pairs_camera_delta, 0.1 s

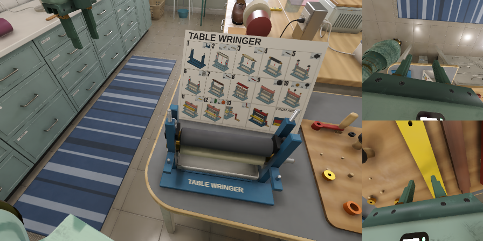R 645 146 437, 0 67 74, 91 30 -28, 42. L -255 -220 471, -1 66 75, 37 -69 62, 54. Base. Head 25 49. Camera 494, 0 -66 -75

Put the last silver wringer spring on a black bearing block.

R: position x=+0 y=+0 z=+0 rotation rx=+0.0 ry=+0.0 rz=+0.0 | L: position x=+1 y=+0 z=+0 | base forward=+17 left=-25 turn_left=+2.8
